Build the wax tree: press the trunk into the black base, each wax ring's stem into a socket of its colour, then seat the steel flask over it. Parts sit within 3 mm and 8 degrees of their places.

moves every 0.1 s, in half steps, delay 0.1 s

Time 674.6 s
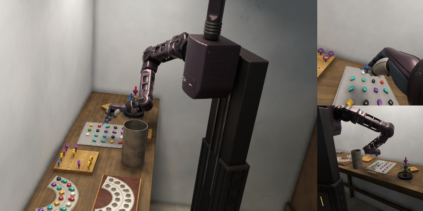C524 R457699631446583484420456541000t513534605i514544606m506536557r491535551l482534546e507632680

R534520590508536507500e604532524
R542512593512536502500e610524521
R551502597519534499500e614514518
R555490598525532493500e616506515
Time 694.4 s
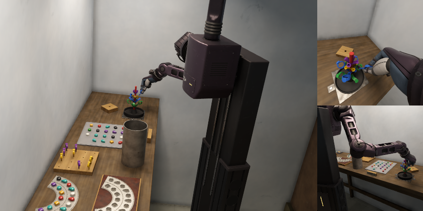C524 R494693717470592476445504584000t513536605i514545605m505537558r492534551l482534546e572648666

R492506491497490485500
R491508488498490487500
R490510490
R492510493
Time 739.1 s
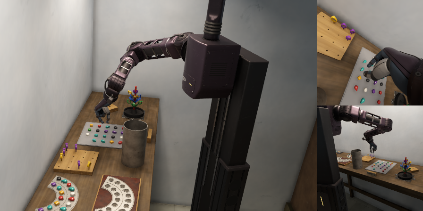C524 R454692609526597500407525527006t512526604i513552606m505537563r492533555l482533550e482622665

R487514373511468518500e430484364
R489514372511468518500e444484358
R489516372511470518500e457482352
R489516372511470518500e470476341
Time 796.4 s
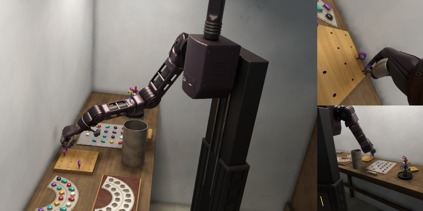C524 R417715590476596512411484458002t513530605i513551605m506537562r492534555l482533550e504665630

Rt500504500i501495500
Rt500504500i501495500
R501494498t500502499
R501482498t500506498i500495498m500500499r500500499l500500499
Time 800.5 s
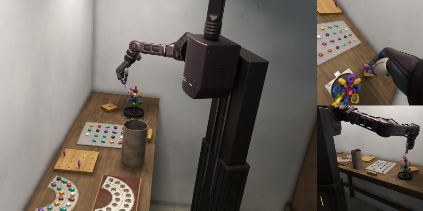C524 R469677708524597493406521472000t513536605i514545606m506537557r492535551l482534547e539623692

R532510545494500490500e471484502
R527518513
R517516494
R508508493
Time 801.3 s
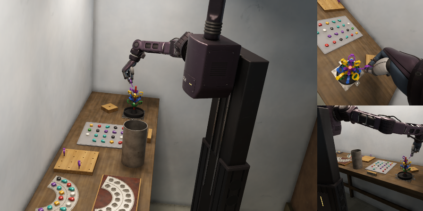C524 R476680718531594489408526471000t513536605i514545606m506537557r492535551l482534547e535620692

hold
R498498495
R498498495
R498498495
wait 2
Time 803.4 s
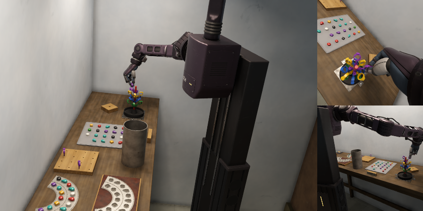C524 R479684715531594489408526471000t513536605i514545606m506537557r492535551l482534547e538623692

hold
R504504493
R507510488
hold
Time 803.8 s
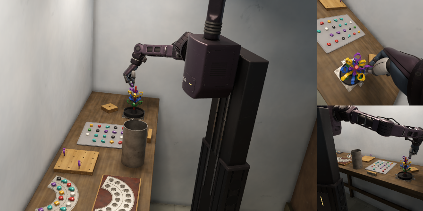C524 R479685715531594489408526471000t513536605i514545606m506537557r492535551l482534547e539623691

R504504493
hold
hold
Rt501506498
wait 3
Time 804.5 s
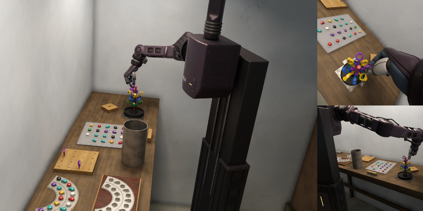C524 R479685714531594489408526471000t512537605i514545606m506537557r492535551l482534547e540623691

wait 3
Rt500503499i500497499
Rt500499500i500501500
Rt500498500i500502500
Rt500495500i500504500
Rt500490500i499508500m500500501r500500501l500500501
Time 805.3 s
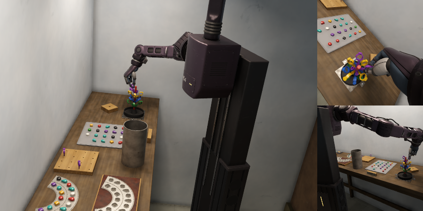C524 R480685714531594489408526471000t512535605i514547606m506537557r492535551l482534547e540623691

Rt501491500i499509499m500500503r500500502l500499502
Rt501494500i499505499m500499503
Ri500500499m500499503r500500502l500499502
R495488502i500498500m500500502
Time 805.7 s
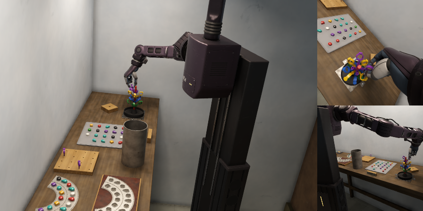C524 R480685714531594489408526471007t513526605i513555605m506536560r492535553l482533548e540623691

R486470508r500500502l500500501
R477454501503502502500
R475444484508508507500r500499501
R475462451512514511500
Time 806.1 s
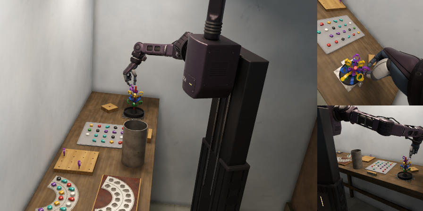C524 R477681715530595489408526471006t513526605i513553605m506537562r492534555l482533550e538622692

R480490417514520515500
R469520400512518516500e542540482
R450536401504512514500e503544483
R425546414495504509500e453536490
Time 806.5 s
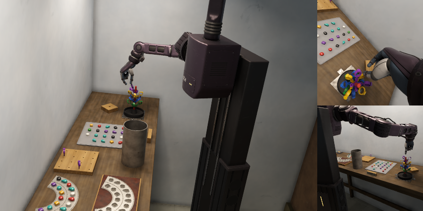C524 R471679701520598495403519484006t513526605i513553605m506537562r492534555l482533550e547626690

R408552427490498501500e415518496
R405550428488494500500e407512494
R414540417492492502500
R430530401499494506500
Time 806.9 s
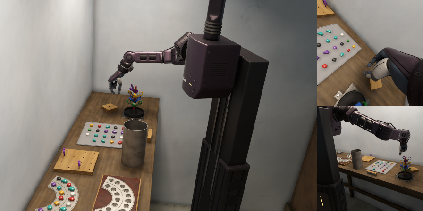C524 R455689686519598489403517482006t513526605i513553605m506537562r492534555l482533550e532629688

R441522389503494511500
R452516381505496512500
R460512376507498513500
R463508374508498514500
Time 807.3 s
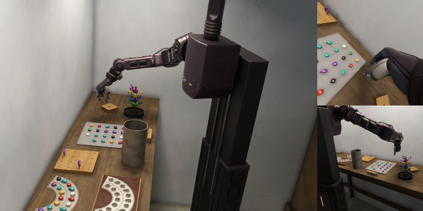C524 R443693666514599492403512479006t513526605i513553605m506537562r492534555l482533550e523634685

R464508372509498517500
R466506373510498515500
R468508374510498515500
R465506375510498515500
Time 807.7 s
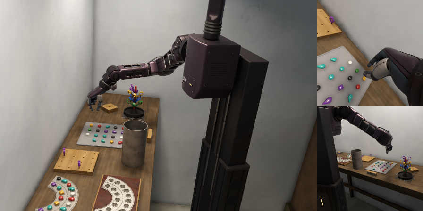C524 R437694645506600497402505478006t513526605i513553605m506537562r492534555l482533550e518642678

R465508375510498515500
R465506375510498515500
R466508373510498515500
R467506376510498515500
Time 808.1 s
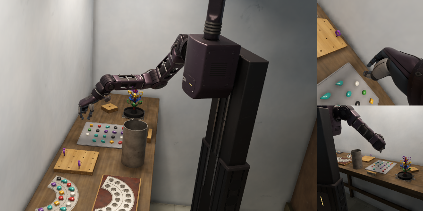C524 R429696619495600505403496477006t513526605i513553605m506537562r492534555l482533550e509657657

R468506374510498515500
R468508374510498515500
R467508376510498515500
R472520388510498515500
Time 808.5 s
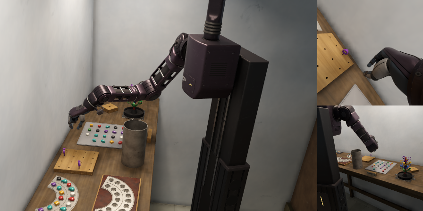C524 R423697598487599511404490476006t513526605i513553605m506537562r492534555l482533550e503662642

R477538407509498512500
R485550437505498507500
R494550469
R500536491499500502500
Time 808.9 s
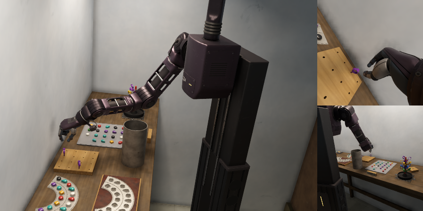C524 R417703580480596516405484474006t513526605i513553605m506537562r492534555l482533550e499663624

hold
R502504501
hold
hold
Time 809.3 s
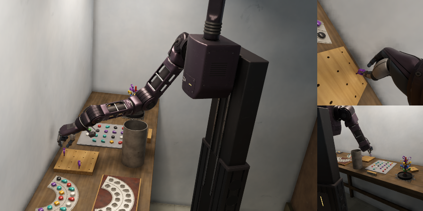C524 R417708579479596516405484474006t513526605i513553605m506537562r492534555l482533550e500664622

hold
hold
hold
R503500502
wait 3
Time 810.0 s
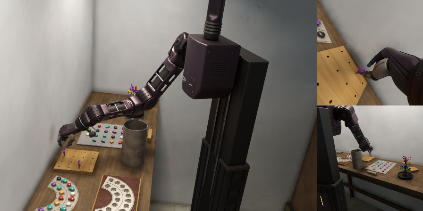C524 R417708580479596516405484474006t513526605i513553605m506537562r492534555l482533550e500664622

R503514499t500496500i500504500
R503528499
R503538499
R503536499
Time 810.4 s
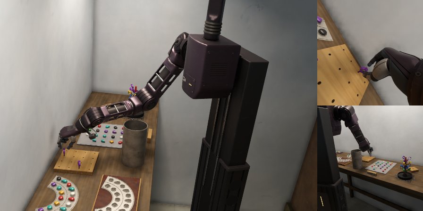C524 R417712580479596516405484474011t513523605i513556605m506537562r492534555l482533550e500664622

R503524499
hold
hold
hold
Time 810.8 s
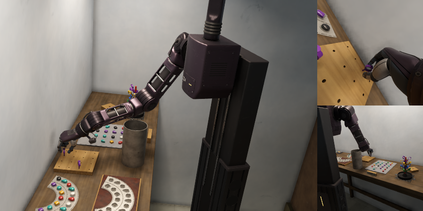C524 R417716580479596516405484474012t513522605i513556605m506537562r492534555l482533550e501664620

Rt500506500i500496500
hold
Rt500506500i500496500
Rt500505500i500496500
Rt500505500i500496500
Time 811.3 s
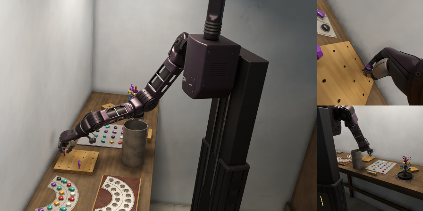C524 R417716580479596516405484474003t513529605i513552605m506537562r492534555l482533550e501664620

Rt500505500i500496500
Rt500505500i501495500
Rt500505500i501495500
R501498498i501495500
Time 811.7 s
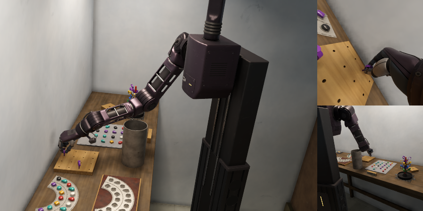C524 R417716580479596516405484474000t513534605i514547605m506537562r492534555l482533550e501664620

R501486498i500496500
R501474498t500506498i500494498r500500499
R503458499m500500498r500500498l500500498
R503452499t500509498i501494498m500500497
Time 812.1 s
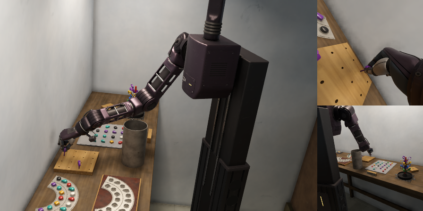C524 R417712580479596516405484474000t513535605i514545606m506537562r492534554l482533549e500664622

R501454498t501507498r500500498
R501464498m500500497r500500498l501501498
R501478498
Rr499501499
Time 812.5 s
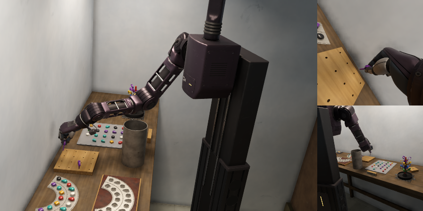C524 R417705580479596516405484474000t513536605i514545606m506537558r492534552l482534547e500664623

Rr499501499
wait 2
R506480506
R512464516
R527460545499502502500
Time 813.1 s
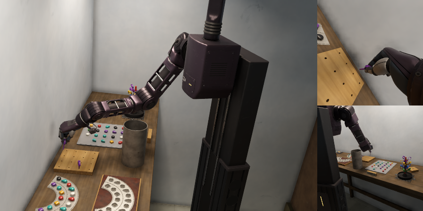C524 R417704580479596516405484474000t513536605i514545606m506537557r491534551l482534546e500664624

R545468576497506501500
R558478601496506500500
R563482609496506500500e558496609
R564486610496506500500e562486611
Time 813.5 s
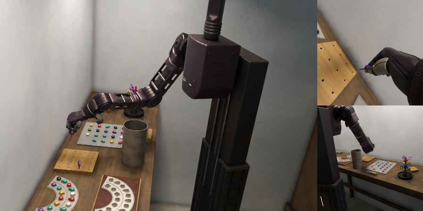C524 R426697595479597514404483477000t513536605i514545606m506537557r491534551l482534546e509665642

R564488610497508501500
R565488613496508500500
R563488612496508500500
R562486613496508500500
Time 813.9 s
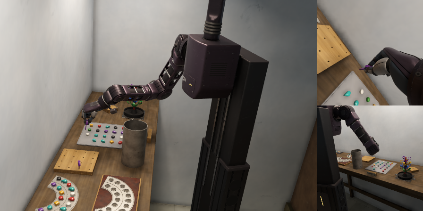C524 R437695614479597513403482481000t513536605i514545606m506537557r491534551l482534546e519661657

R561484612496508500500
R556480612496510500500
R553478613493512501500
R551474614491514500500
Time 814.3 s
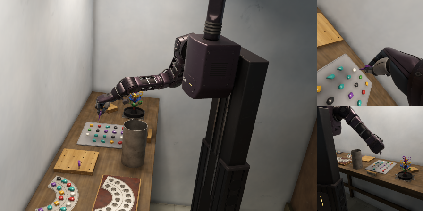C524 R448692635480597510403481487000t513536605i514545606m506537557r491534551l482534546e534651674

R548472614490516501500
R542466616488518500500
R539464618488522500500
R533460617487524499500e564446518
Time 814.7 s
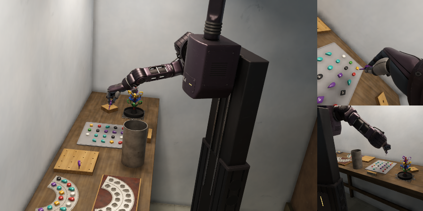C524 R458686657480598505402480498000t513536605i514545606m506537557r491534551l482534546e549637684

R530458618484526500500e562468500
R527454619483526502500e555484492
R527452619483526502500e544496488
R525452618483528502500e531508485
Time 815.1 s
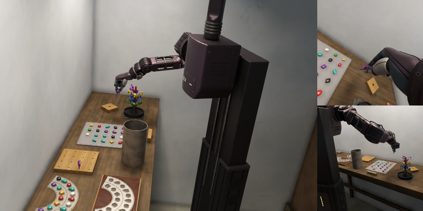C524 R464677682479598497404480518000t513536605i514545606m506537557r491534551l482534546e563628685

R526452616481528501500e516520484
R529456615481528501500e504532481
R533460613481530501500e491542479
R548472603479532500500e488546477
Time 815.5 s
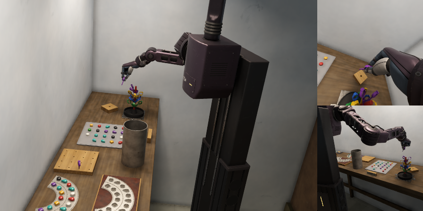C524 R469669702478597489408483535000t513536605i514545606m506537557r491534551l482534546e565631683

R563488588477534501500e500534479
R581512560477534501500
R592534529477534501500
R590552503479532500500
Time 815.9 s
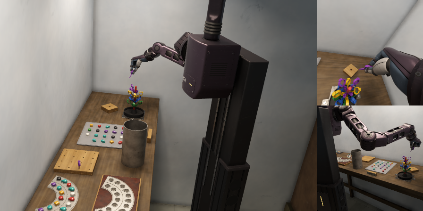C524 R480666719473594480418489556000t513536605i514545606m506537557r491534551l482534546e566638678

R574558487484526500500
R541552480488518500500
R509542480
R493524484
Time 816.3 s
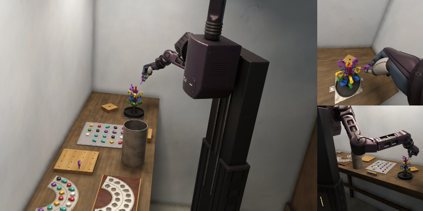C524 R495677718468591474430496571000t513536605i514545606m506537557r491534551l482534546e575644668

hold
R498500496
hold
hold
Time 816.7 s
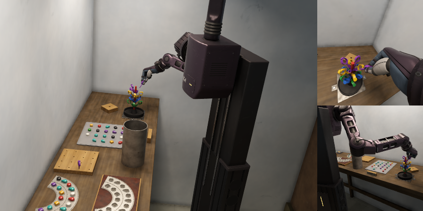C524 R494679717468591474430496571000t513536605i514545606m506537557r491534551l482534546e575645668

hold
hold
R496500495
hold
R496498495
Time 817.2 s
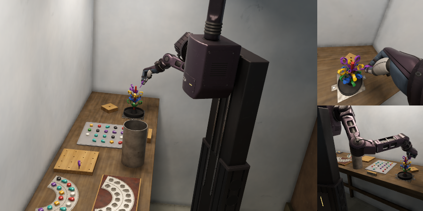C524 R494680717469591474430496571000t513536605i514545606m506537557r491534551l482534546e574645668

hold
hold
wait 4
R496504491503502499500
R493508484
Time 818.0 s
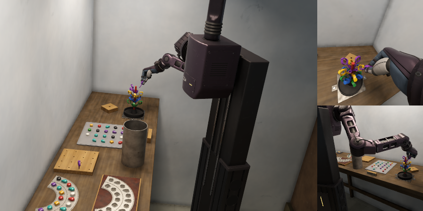C524 R494680717469591474430496571000t513536605i514545606m506537557r491534551l482534546e574645668

R490512485
R491512492
R490514497
R492514498
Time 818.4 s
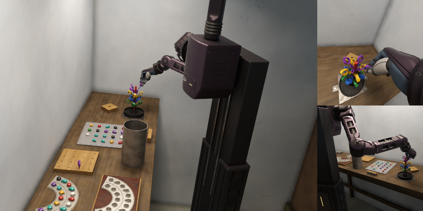C524 R492682715468592475430496572000t513536605i514545606m506537557r491534551l482534546e574646667

R493512496
R495508493
hold
R497500494
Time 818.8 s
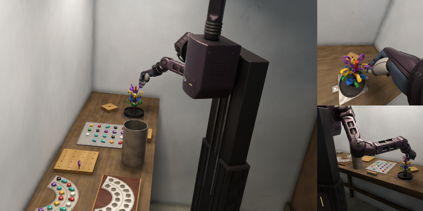C524 R491684715469592475430496572000t513536605i514545606m506537557r491534551l482534546e573647666

hold
hold
hold
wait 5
R495506493
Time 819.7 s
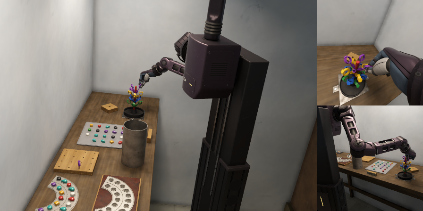C524 R491684715469592475430496572000t513536605i514545606m506537557r491534551l482534546e573647666

R490510490
R492510491
hold
hold
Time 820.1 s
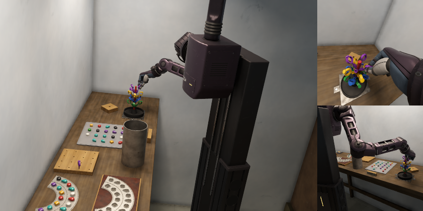C524 R490685714468592475430496572000t513536605i514545606m506537557r491534551l482534546e572648666

hold
R498500496
hold
hold
